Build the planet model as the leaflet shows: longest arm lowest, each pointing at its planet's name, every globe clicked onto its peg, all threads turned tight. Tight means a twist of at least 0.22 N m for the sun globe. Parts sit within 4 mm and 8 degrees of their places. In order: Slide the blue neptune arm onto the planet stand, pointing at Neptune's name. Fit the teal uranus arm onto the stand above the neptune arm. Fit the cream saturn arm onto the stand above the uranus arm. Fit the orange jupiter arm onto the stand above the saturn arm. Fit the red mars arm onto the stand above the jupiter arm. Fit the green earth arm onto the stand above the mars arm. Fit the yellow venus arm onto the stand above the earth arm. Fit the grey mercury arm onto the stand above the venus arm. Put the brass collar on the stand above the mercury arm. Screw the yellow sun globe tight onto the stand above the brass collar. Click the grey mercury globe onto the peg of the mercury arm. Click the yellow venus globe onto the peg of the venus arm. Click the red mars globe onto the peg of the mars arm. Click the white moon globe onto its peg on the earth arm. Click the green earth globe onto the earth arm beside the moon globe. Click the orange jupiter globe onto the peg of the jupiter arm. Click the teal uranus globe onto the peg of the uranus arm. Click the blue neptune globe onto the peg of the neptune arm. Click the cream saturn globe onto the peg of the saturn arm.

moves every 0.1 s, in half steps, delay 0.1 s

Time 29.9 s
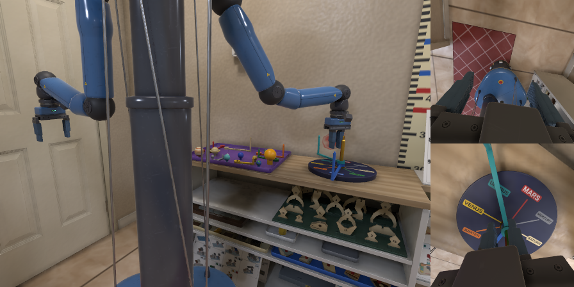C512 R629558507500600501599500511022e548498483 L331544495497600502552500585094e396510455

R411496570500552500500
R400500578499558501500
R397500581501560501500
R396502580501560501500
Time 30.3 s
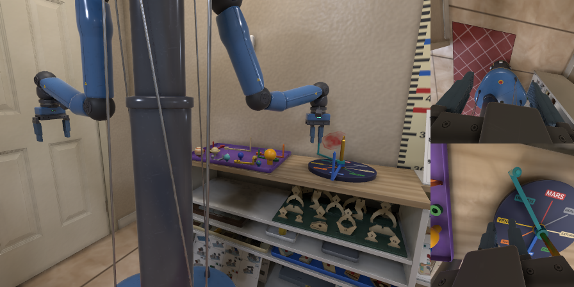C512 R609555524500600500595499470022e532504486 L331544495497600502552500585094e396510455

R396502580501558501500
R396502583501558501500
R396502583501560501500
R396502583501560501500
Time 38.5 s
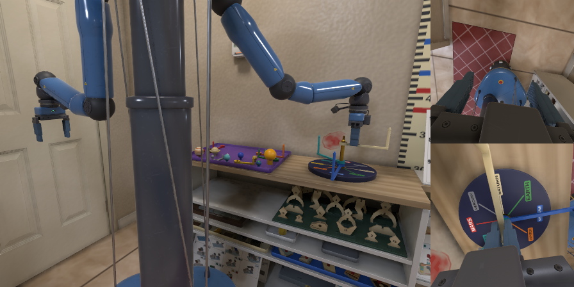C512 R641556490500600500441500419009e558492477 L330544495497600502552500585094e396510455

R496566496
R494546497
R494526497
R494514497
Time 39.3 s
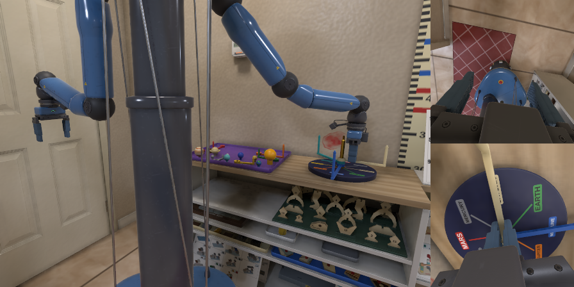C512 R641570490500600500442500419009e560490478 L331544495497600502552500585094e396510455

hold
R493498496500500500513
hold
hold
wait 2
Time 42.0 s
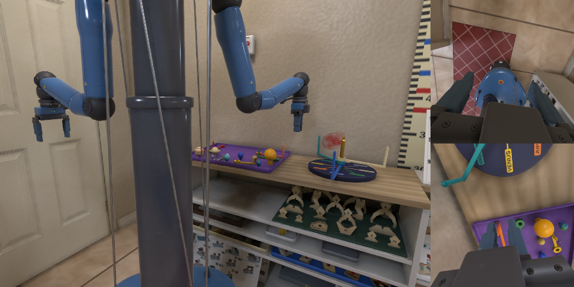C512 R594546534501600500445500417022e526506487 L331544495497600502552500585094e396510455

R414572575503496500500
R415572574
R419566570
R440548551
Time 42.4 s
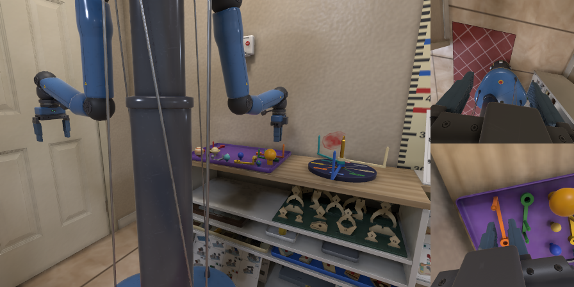C512 R576561551501600500447500415022e519507489 L331544495497600502552500585094e396510455

R465530530501498501500
R482516516
R489508506
R493504502
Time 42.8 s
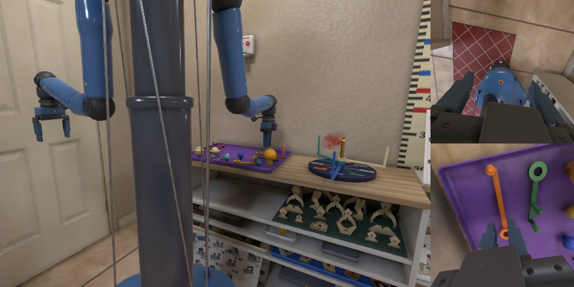C512 R567569560500600500447500415022e517507491 L331544495497600502552500585094e396510455

hold
hold
hold
R497516494
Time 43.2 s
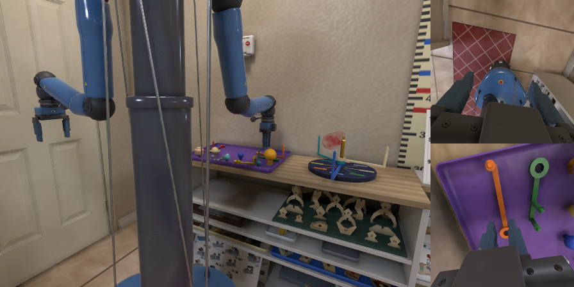C512 R566570560500600500447500415022e517507491 L331544495497600502552500585094e396510455

R496532493501502499500
R496542493
R496544496
R497532497
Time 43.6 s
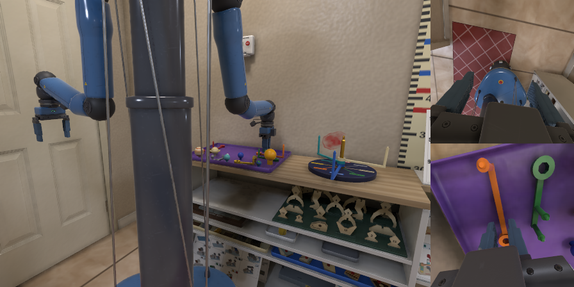C512 R566577559500600500447501415022e517507491 L331544495497600502552500585094e396510455

R499516499
R499506499
hold
hold
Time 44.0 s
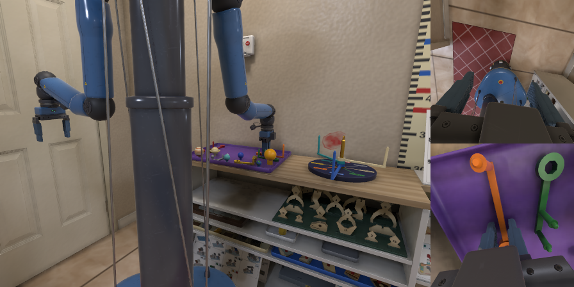C512 R566581560500600501447501416022e517507492 L331544495497600502552500585094e396510455

R496498496500500500478
hold
R497500497
hold
hold
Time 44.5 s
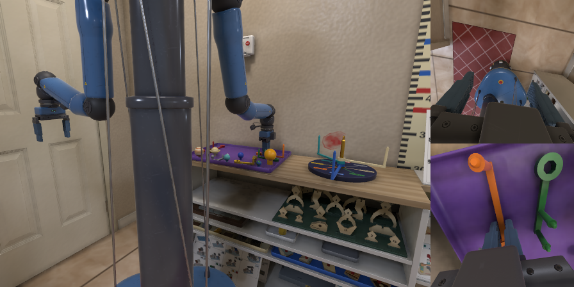C512 R566581559500600500447501416010e517507491 L331544495497600502552500585094e396510455

hold
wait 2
R497478497
R499454499
R499424499
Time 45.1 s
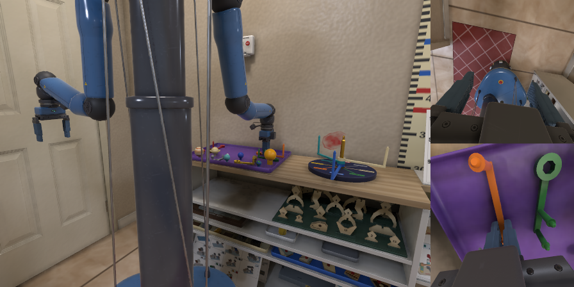C512 R566579559500600501447501416009e517507491 L331544495497600502552500585094e396510455

R497402497
R496420496
R497452497
R499474499
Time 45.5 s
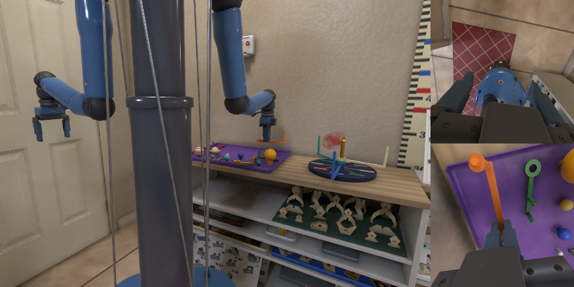C512 R566561559501600501447501416009e516507490 L331544495497600502552500585094e396510455

R499486499
R497494497
hold
hold
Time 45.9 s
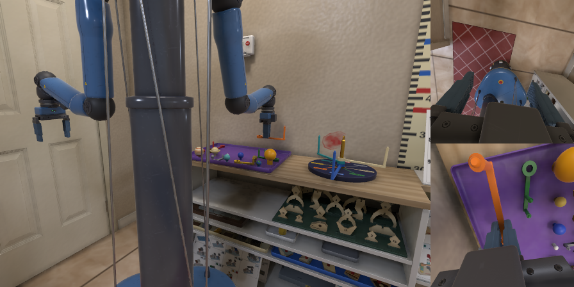C512 R566557560500600501447501416009e517507491 L331544495497600502552500585094e396510455

hold
hold
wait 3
B497501500
R497500497 B486505500
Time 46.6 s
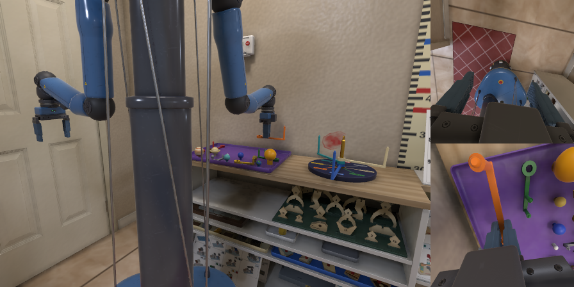C512 R566557560500600501447501415009e517507491 L331544495497600502552500585094e396510455

B472510500
B459515500
B451517500
B449518500
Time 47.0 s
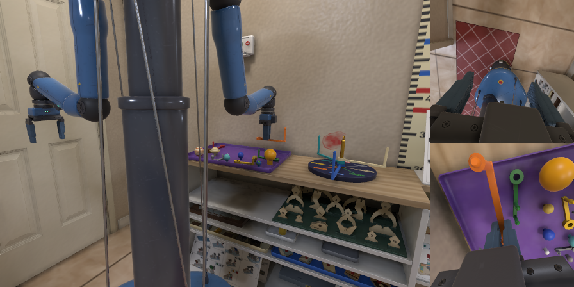C512 R564558549500600500447500415009e515507480 L329544485497600501552501585094e393510444

B453517500
B461514500
B473509500
R502508510497500500500 B487506499
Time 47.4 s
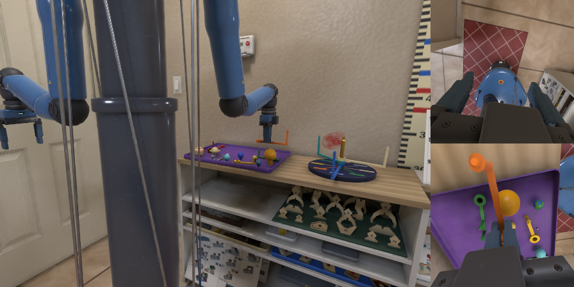C512 R559556525500600501447501415009e511507458 L324544461497600502552499585094e390510422

hold
hold
hold
hold
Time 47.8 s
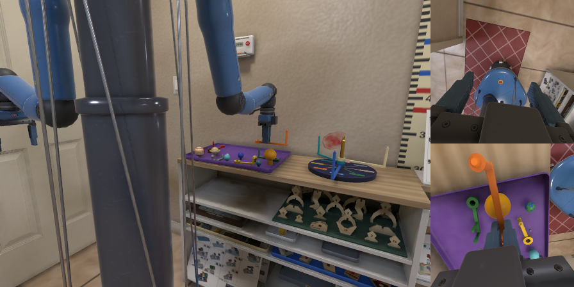C512 R558557523501600500446500416009e512506457 L323544459498600502552500585094e390510418

hold
hold
hold
hold
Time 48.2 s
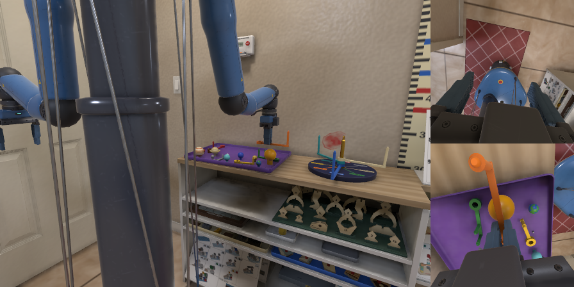C512 R559557523500600500446500416009e512506457 L324544459497600502552500585094e390510418

hold
R508500497500486500500
R520496491500470500500
R531490482500446500500
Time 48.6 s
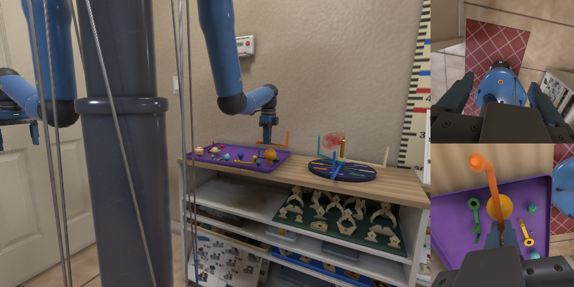C512 R560557523500600500453500412009e513506457 L323544459497600502552500585094e390510418

R542484477500424500500
R549482475500412500500
R552482475500406500500
R553482473499404499500
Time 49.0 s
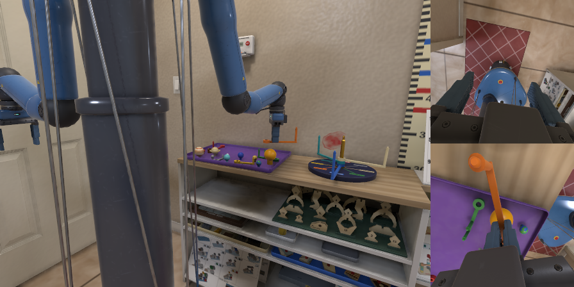C512 R569554519500600500501500400009e516505458 L324544459497600502552500585094e390510418

R553482473499404499500
R553482473500404500500
R553482473500404500500
R553480473499402499500
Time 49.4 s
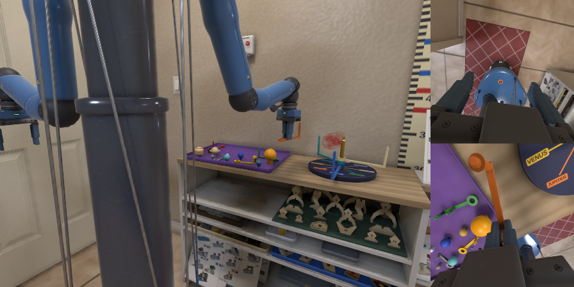C512 R582549513500600500574500433009e524503459 L323544459497600502552500585094e390510418

R553480473499402499500
R555482475500404500500
R553482473500404500500
R553480473501404499500
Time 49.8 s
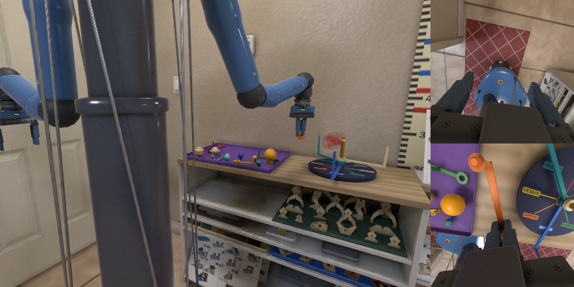C512 R595545507500600500600500501009e531499460 L323544459497600502552500585094e390510418

R553482473501404499500
R553482473500404500500
R553480473500402500500
R553482473500402500500
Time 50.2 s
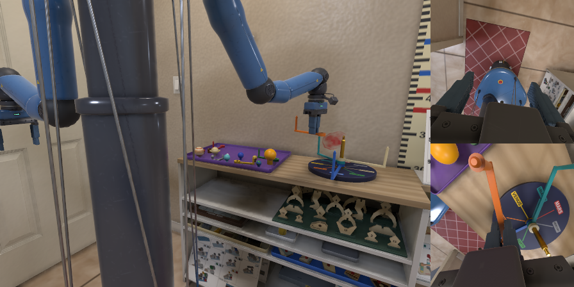C512 R607541502499600500573501568009e540495460 L323544459497600502552500585094e390510418

R553486473501404499500
R552492475501408499500
R546496478501416499500
R531496482500440497500
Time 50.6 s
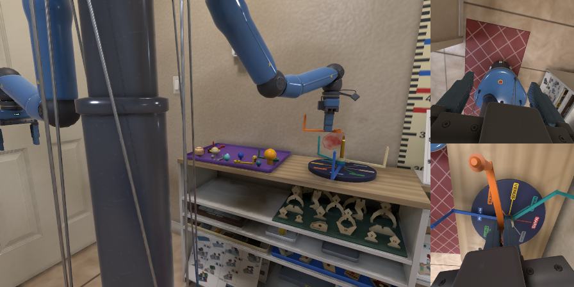C512 R619538496499600500510500599009e548489460 L323544459497600502552500585094e390510418

R517498488499466499500
R508500494500482500500
R504500496500490500500
hold
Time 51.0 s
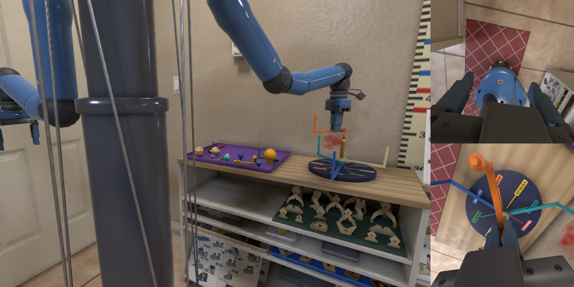C512 R623538495500600500485500599009e550488460 L323544459497600502552500585094e390510418

hold
hold
R499510496501500499500
R497520494
